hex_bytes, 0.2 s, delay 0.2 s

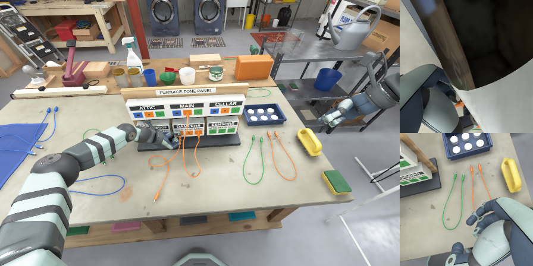R 333 331 332, -79 58 -20, 38 72 58, 20, tips 13 17 91, 14 62 92, 5 37 62, -8 34 55. L -87 605 512, 84 8 54, -5 -97 22, 1, tips 10 -29 89, 16 -46 91, 5 -38 52, -8 -36 47. Base. Head 0 49. Camera 678, 0 75 66, 100 0 0

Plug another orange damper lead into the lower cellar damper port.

800800800800800800BFE8008008008008008008008008008008008007FB8017FC800800800FEF7E88CA8857C971289280181B84580081A83A800800800800800
